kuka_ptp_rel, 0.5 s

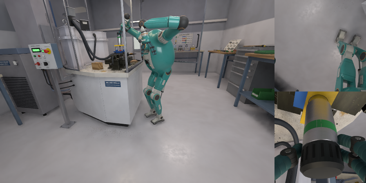R joints 141 95 -74 130 108 -101 -11, 374 -269 1211, 49 -11 -86, 24 97 1, 43, tips 0 -30 145, 12 31 147, -12 29 146. L joints 53 102 -23 125 -71 101 -28, 323 374 1000, -15 7 -99, 28 -95 -11, 126, tips 0 75 145, 12 -74 147, -12 -74 147. Torso joints 445. Base. Camera 852 1298 1067, -38 -85 -37, -91 42 -4

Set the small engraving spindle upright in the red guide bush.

R: PTP_REL {A1 -1.13, A2 0.76, A3 -0.21, A4 1.90, A5 -0.73, A6 1.28, A7 0.77}
R: GRIP(28.9)
L: PTP_REL {A1 -0.03, A2 0.05, A3 0.01, A4 0.02, A5 0.02, A6 -0.04, A7 -0.02}
